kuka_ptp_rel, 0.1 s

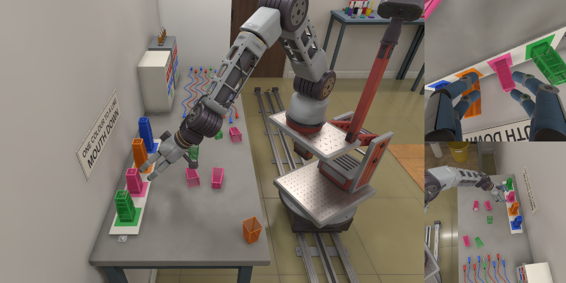R joints -12 38 98 -70 32 32, 1004 26 94, 56 -38 -74, 73 66 21, 59, tips 19 -37 147, 18 38 147, -18 37 147, -18 -37 147. Torso joints 382. Base. Camera 1152 667 680, -39 -69 -61, -87 50 0

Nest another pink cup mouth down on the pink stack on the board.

PTP_REL {A1 1.07, A2 -0.94, A3 -0.38, A4 11.30, A5 0.46, A6 -6.14}
GRIP(59.0)
